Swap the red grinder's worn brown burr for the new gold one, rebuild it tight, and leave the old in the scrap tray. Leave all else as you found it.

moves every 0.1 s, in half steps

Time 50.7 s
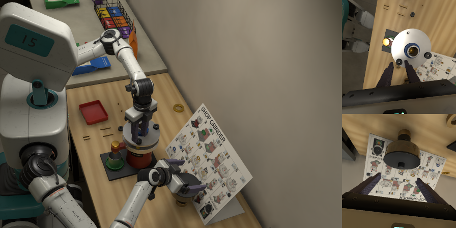C544 R563819495569553550442499581128e486785393 L506806526500600500568500573040e472739592

L501536502
L500530500500504500460
L500516500
hold
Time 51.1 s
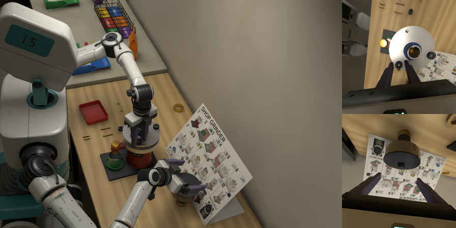C544 R564819495569553550442499581128e486785393 L507812526500600500572500569040e473743593

hold
hold
hold
L500500500500492500500
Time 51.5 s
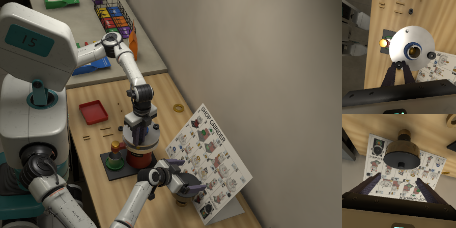C544 R564819495569553550442499581128e486785393 L506812526500600500572500569023e473743593

L500500500500450500500e497488499
L500500500500408500500
L500500500500390500500
L500500500500386500500e496480495
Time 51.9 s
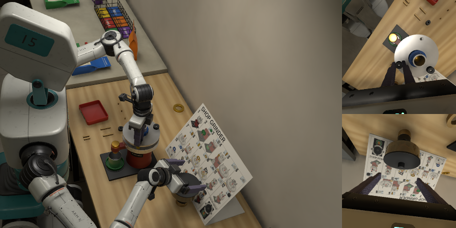C544 R564819495569553550442499581128e486785393 L506812526500600500522500597023e472740592

L500500500500386500500
L500500500500386500500
L500500500500386500500e495478494
L500500500500386500500
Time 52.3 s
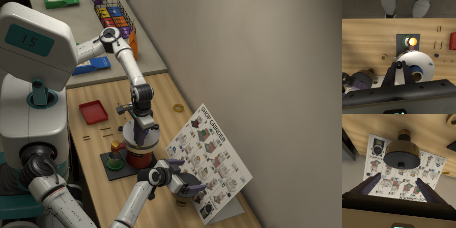C544 R564819495569553550442499581128e486785393 L506812526500600500440500580023e471735591

L500500500500386500500
L500500500500386500500e491474491
L500500500500386500500
L500500500500386500500
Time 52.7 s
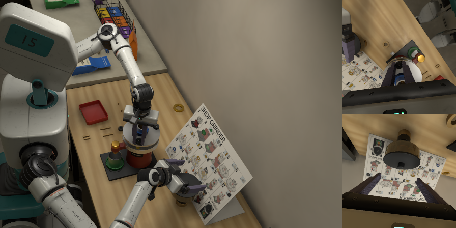C544 R563819495569553550442499581128e486785393 L506812526500600500401500516023e469730589

L500500500500386500500
L500500500500386500500e491470486
L500500500500386500500
L500500500500386500500
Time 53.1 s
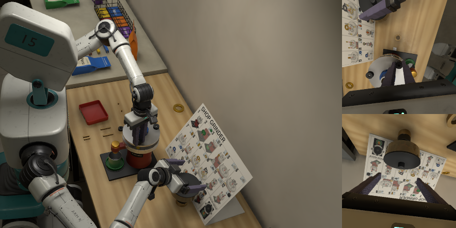C544 R564819495569553550442499581128e486784393 L507812526500600500432500427023e468724587

L500500500500386500500e488470479
L500500500500386500500
L500500500500386500500
L500500500500386500500
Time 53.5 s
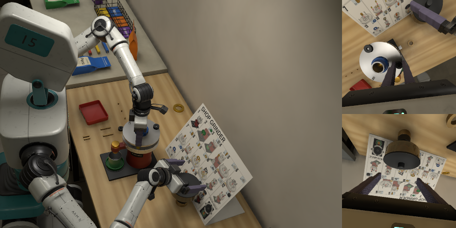C544 R563819495569553550442499581128e486785393 L507812526500600500501500400023e465718583

L500500500500386500500e485466469
L500500500500386500500
L500500500500386500500
L500500500500390500500
